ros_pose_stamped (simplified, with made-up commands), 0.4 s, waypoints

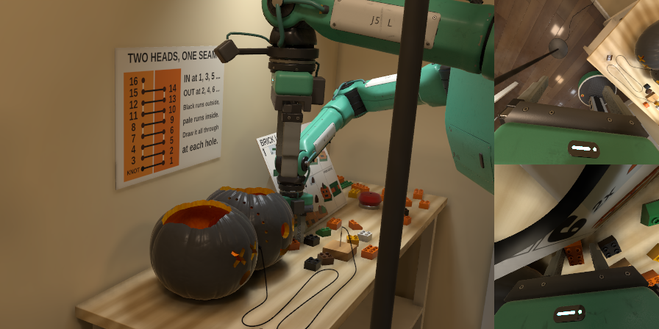R 479 -277 781, -4 9 -99, -91 -41 0, 50. L 566 418 1163, 0 0 -100, 0 -100 0, 110. Base. Camera 636 1219 1345, -2 -97 -24, -100 1 5
right_pose: {position: {x: 0.4794, y: -0.2770, z: 0.7806}, orientation: {x: -0.839, y: 0.542, z: 0.042, w: 0.028}}
right_gripper: {position: 0.0499}
left_pose: {position: {x: 0.5663, y: 0.4185, z: 1.1634}, orientation: {x: 1.000, y: 0.000, z: -0.001, w: 0.001}}
left_gripper: {position: 0.1100}
base: {forward: 0.0000, left: 0.0000, turn_left: 0.000}

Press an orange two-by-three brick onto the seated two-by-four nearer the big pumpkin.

right_pose: {position: {x: 0.4792, y: -0.2772, z: 0.7809}, orientation: {x: -0.839, y: 0.542, z: 0.042, w: 0.028}}
right_gripper: {position: 0.0099}
left_pose: {position: {x: 0.5662, y: 0.4185, z: 1.1635}, orientation: {x: 1.000, y: 0.000, z: -0.001, w: 0.001}}
base: {forward: 0.0000, left: 0.0001, turn_left: 0.000}
